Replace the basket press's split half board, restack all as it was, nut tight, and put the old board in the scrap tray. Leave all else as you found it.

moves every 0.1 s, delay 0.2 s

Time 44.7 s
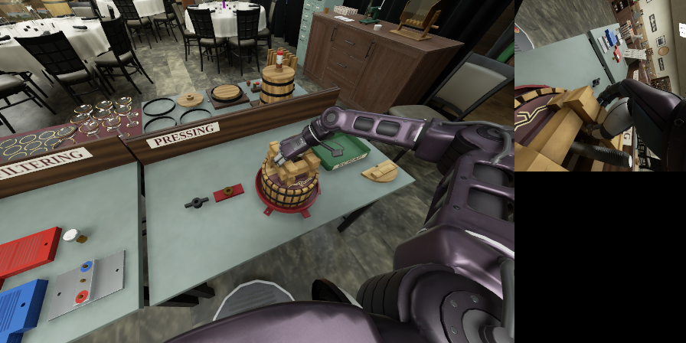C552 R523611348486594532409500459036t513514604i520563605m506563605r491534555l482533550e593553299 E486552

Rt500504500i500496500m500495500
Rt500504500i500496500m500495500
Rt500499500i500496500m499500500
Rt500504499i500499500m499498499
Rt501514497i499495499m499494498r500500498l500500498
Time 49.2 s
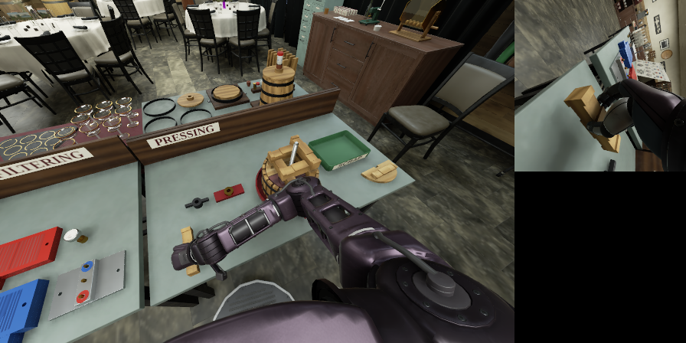C552 R445651281484592535409500460026t513518604i520558605m505557606r492535548l482534543e531598307 E486552

hold
R499511500
R499523501
R500527501t500524493r500501499l500501499
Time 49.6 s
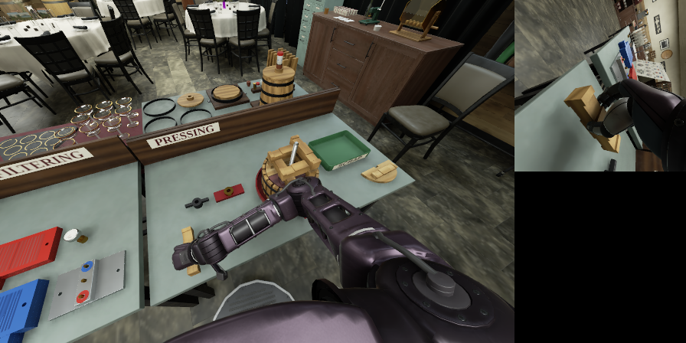C552 R446652282484592535409500460026t513518604i520558605m505557606r492535548l482534543e532598306 E486552

R500522500
R500517499
R500514499
hold
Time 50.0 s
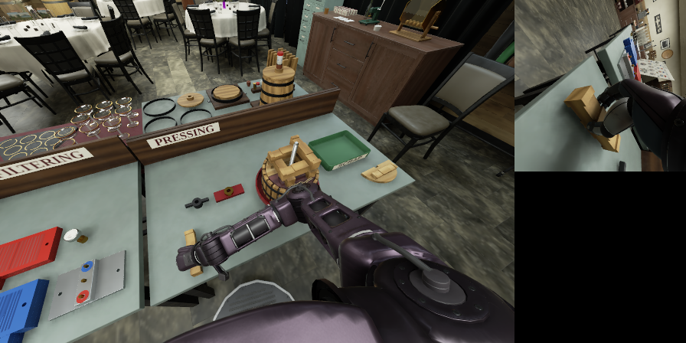C552 R445661282485592535408500460026t512518604i520557605m505557606r492535547l481535543e532603303 E486552

R499503499
hold
hold
R500500500
